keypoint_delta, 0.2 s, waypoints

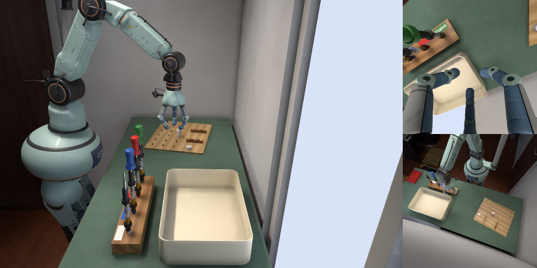R -95 490 1170, -1 100 -1, 85 1 52, 45, tips 0 -30 146, 26 15 147, -26 15 147. Base. Camera 776, 1 41 91, 100 -3 0

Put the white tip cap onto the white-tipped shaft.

R510523547497500499505500504t500499500i501501500m499500500
